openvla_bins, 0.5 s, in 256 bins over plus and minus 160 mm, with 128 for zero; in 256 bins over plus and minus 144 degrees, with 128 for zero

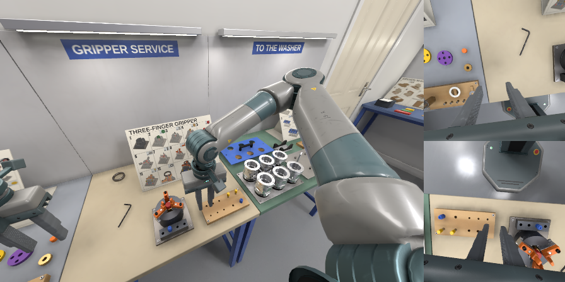R -24 226 507, -1 82 57, -94 19 -29, 26. L -435 260 372, 0 82 57, 91 -24 34, 54. Base. Camera 587, 0 -82 -57

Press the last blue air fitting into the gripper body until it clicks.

208 130 169 128 126 127 53 129 128 128 128 128 128 108 128 128 128
